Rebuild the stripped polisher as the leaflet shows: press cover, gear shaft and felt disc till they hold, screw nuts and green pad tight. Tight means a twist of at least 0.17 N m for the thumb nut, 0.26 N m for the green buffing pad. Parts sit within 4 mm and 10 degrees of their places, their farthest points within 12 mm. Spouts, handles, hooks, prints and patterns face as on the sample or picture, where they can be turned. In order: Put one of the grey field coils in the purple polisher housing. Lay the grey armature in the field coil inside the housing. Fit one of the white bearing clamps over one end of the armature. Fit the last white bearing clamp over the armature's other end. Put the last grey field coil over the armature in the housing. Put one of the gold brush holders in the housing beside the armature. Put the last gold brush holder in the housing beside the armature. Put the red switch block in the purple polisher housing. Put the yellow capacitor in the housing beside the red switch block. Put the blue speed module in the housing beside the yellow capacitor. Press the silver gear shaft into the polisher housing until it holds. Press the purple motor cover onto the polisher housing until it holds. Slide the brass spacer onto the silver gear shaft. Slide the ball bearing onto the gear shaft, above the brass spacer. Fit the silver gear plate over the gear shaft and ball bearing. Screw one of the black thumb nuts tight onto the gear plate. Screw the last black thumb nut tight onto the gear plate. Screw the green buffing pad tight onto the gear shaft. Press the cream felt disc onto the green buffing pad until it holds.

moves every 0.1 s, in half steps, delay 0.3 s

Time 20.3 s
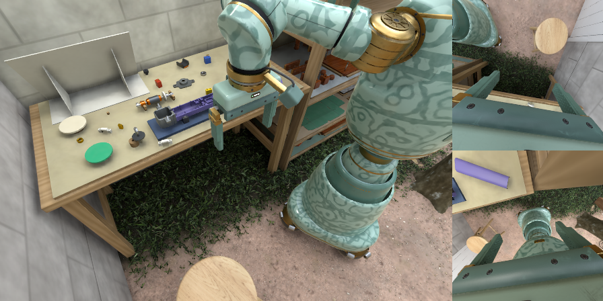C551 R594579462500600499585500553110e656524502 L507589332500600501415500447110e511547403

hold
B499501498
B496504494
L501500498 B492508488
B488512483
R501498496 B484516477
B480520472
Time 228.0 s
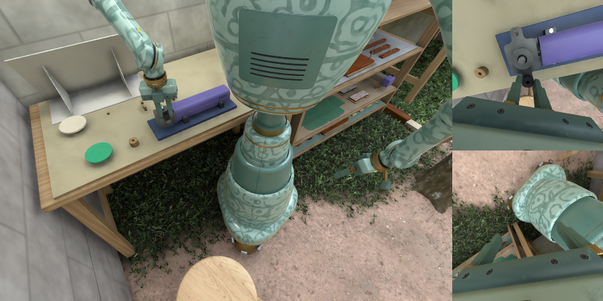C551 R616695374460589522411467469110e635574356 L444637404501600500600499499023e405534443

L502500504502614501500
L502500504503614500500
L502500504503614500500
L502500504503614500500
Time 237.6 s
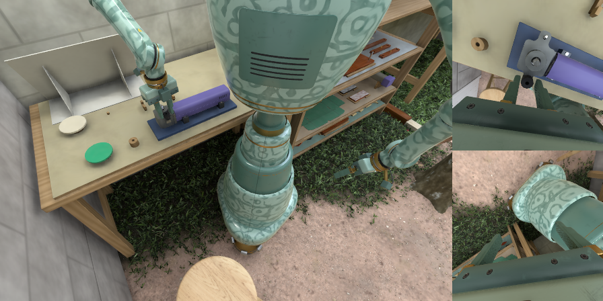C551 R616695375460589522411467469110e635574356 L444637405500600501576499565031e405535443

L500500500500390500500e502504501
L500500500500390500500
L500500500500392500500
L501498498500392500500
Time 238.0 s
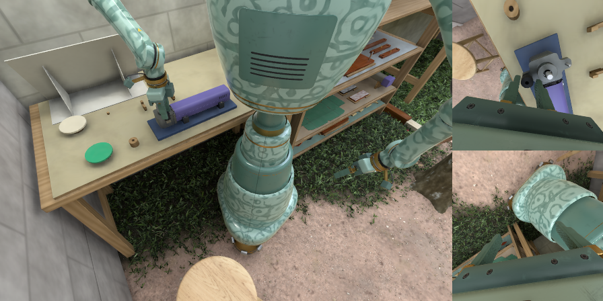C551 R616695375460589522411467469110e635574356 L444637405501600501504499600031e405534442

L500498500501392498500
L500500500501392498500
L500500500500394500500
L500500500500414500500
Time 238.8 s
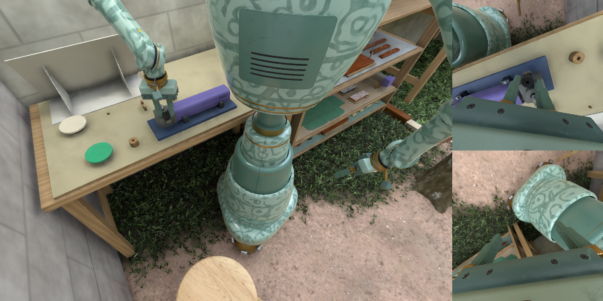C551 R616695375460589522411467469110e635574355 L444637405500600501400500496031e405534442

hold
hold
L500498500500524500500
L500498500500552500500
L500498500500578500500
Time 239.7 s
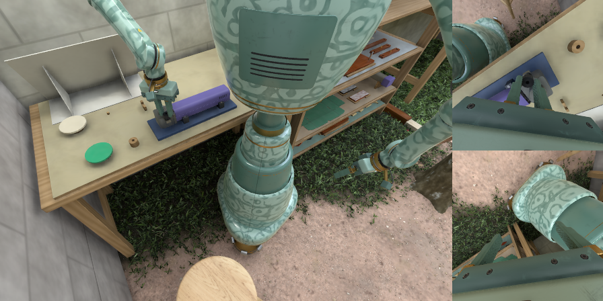C551 R616695375460589522411467469110e635574355 L444637405500600501403500523023e405534442

L499498502499614502500
L499498502500614500500
L499498502500614500500e504506511
L499498502502614501500
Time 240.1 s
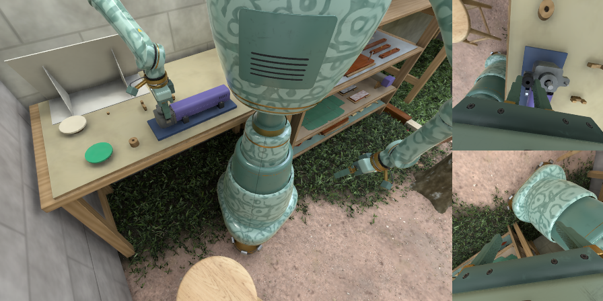C551 R616695374460589522411467469110e635574355 L444637405501600501463499593023e405534442

L499498502502616501500
L499498502502616501500
L502498501500614500504
L502500501500616500500
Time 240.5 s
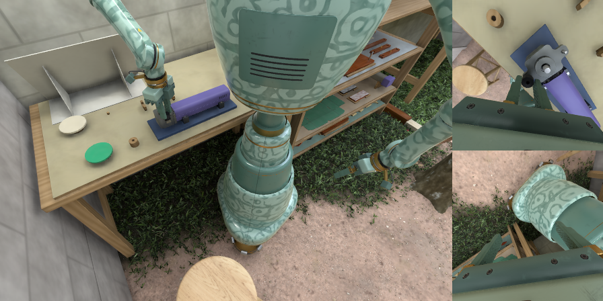C551 R616695375460589522411467469110e635574355 L444637405501600501535499594025e405535443

L502500501500616500500
L502500501500616500500
L500500500500618500500
L500500500500618500500
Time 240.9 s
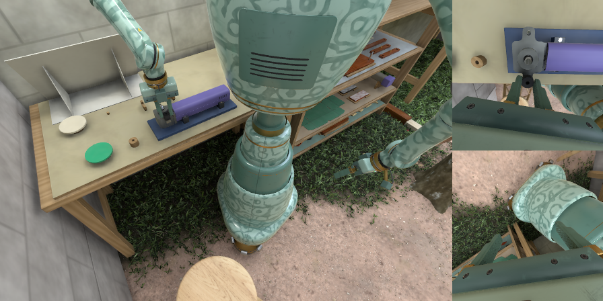C551 R616695374460589522411467469110e635574355 L444637405500600501597499525024e405535444

L500500500500616500500
L500500500500618500500
L499500502500616500500
L497500500502616501500
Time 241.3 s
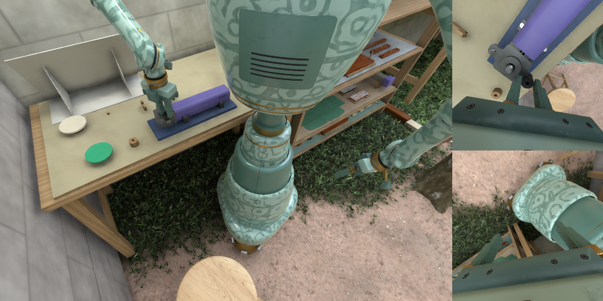C551 R616695375460589522411467469110e635574355 L444637405500600501582500443025e406535444

L497500500502614501500
L499500502502592501500
L499498502499570502500
L499498502499546502500
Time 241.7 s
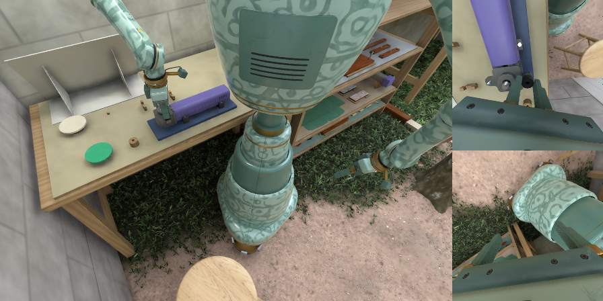C551 R616695375460589522411467469110e635574355 L444637405501600501510501401024e406536445

L500500503500524500500
L500500503501512498500
L500500503501508498500
L500500503502506501500
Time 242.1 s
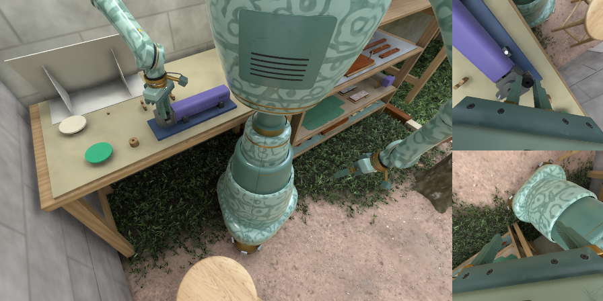C551 R616695374460589522411467469110e635574355 L444637405500600501468501405024e406536445

hold
hold
L500500503500516500500
L500500503500528500500
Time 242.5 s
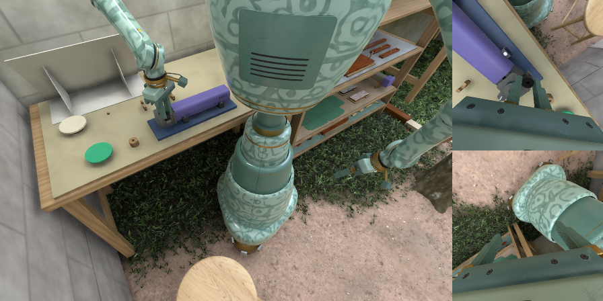C551 R616695374460589522411467469110e635574355 L444637405500600501463501407023e406536445

L499500502501526498500
L499500502501520498500
L500500503500514500500
L500500503502510501500
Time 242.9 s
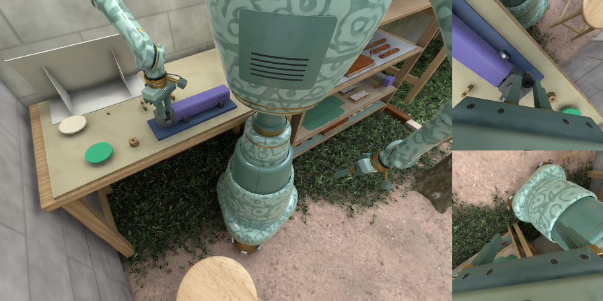C551 R616695374460589522411467469110e635574355 L444637405500600501453501412024e406536445

hold
hold
L500498503500504500510
L500498503500502500507
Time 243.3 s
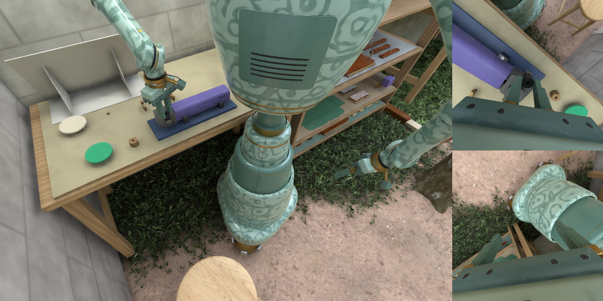C551 R616695374460589522411467469110e635574355 L444637405500600501447501415024e406536445

hold
hold
hold
hold
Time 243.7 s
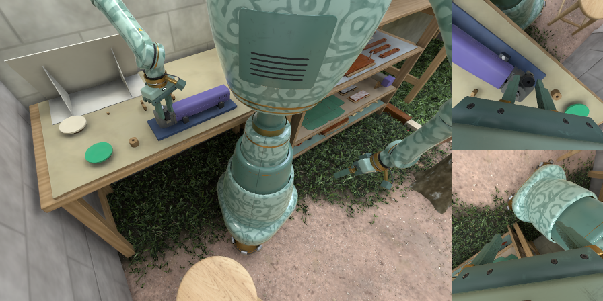C551 R616695375460589522411467469110e635574355 L444637405500600501446501416031e406536445

hold
L500492500
L500480500
L499464502500498500500
L498454506500494500500
L498456516500484500500
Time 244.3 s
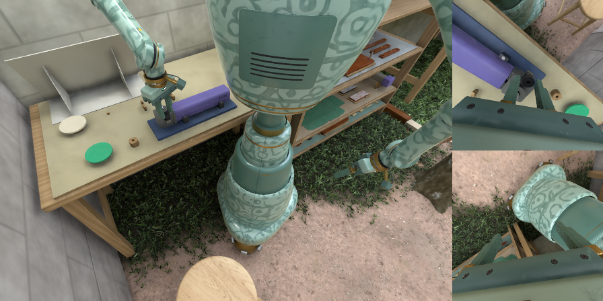C551 R616695375460589522411467469110e635574355 L444636405500600501446501416031e406535445

L494466528501472498511
L490484540501460498500
L486498547500452497500
L484506553500446497500
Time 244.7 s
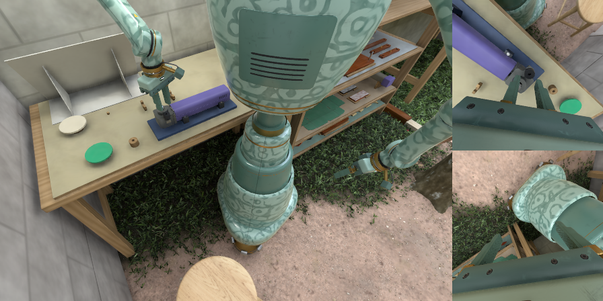C551 R616695374460589522411467469110e635574355 L444628407500600501451501413031e404526445

L483508555501444498500
L485510556501444498500
L486510555501446498500
L485510556500446500500
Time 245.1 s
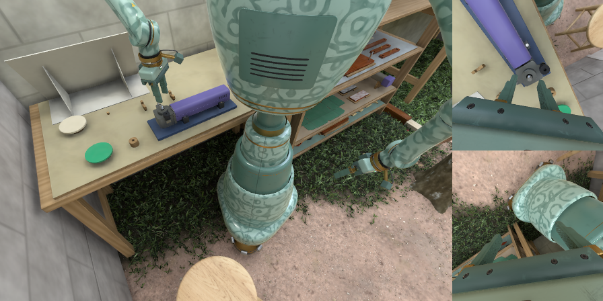C551 R616695375460589522411467469110e635574355 L442626415502600501479501402042e404515445

L485510556500444500500
L485508556501444498500
L486510555501444498500
L485510556501444498500
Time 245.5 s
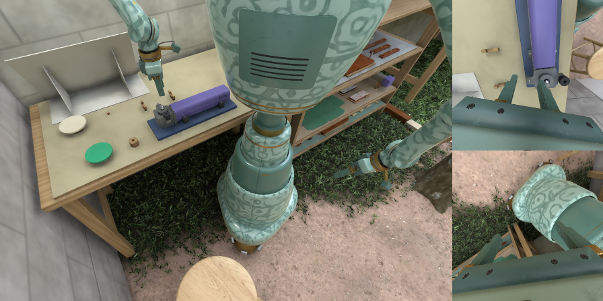C551 R616695375460589522411467469110e635574355 L438628429502600502526501404042e405511445

L485510556501444498500
L485510556501444498500e498502496
L485510556501446498500e498506496
L483510555502446501500
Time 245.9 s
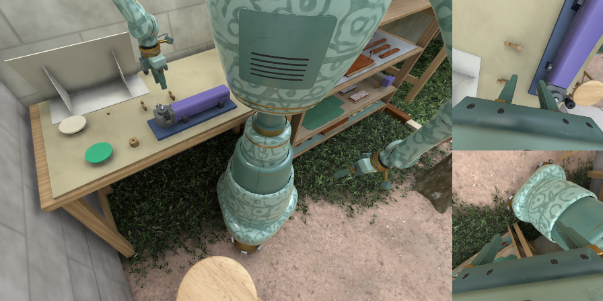C551 R616695375460589522411467469110e635574355 L435631442503600503565500424042e405509445

L483510555502444501500
L485508556503444500500
L485508556501444498500
L485510556500444500500
